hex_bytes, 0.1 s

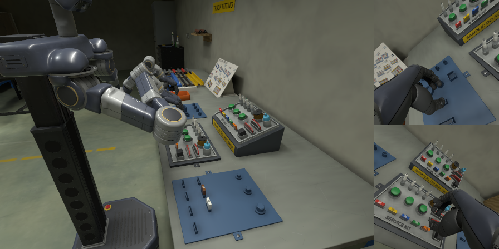R -71 383 806, 2 100 1, 98 -2 20, 17, tips 15 31 124, 24 63 125, 6 63 125, -10 40 66, -22 39 60. L -107 409 1149, 0 100 0, -98 0 -22, 27, tips 15 -26 124, 24 -68 126, 6 -68 125, -10 -40 66, -21 -39 59. Base. Camera 544, -1 47 88, 100 1 0

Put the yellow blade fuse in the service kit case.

6DB7FC7F4800800800D0B8008008008008008008008008008008008008008008008078007FE800800800B8D800800800800800800800800800800800800800800800800800800
